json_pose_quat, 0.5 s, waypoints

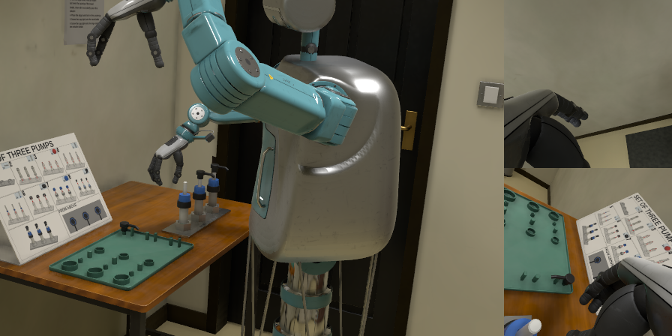R 347 -520 157, -1 0 -100, 93 37 -1, 35, tips 15 22 124, 21 72 126, 4 72 125. L 433 224 605, 0 0 -100, -100 0 0, 96, tips 15 12 123, 21 -106 124, 4 -106 125. Base. Camera 357 1535 761, -13 -96 -26, -99 11 7
{"right": {"position": [0.347, -0.520, 0.157], "rotation": [0.004, -0.563, -0.826, 0.002], "gripper": 0.035, "thumb": [0.015, 0.022, 0.124], "index": [0.021, 0.072, 0.126], "middle": [0.004, 0.072, 0.125]}, "left": {"position": [0.433, 0.224, 0.605], "rotation": [0.001, 0.707, -0.707, -0.001], "gripper": 0.096, "thumb": [0.015, 0.012, 0.123], "index": [0.021, -0.106, 0.124], "middle": [0.004, -0.106, 0.125]}, "base": [0.000, 0.000, 0.000]}

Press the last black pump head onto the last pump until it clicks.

{"right": {"position": [0.468, -0.447, 0.064], "rotation": [-0.002, -0.569, -0.822, 0.000]}}
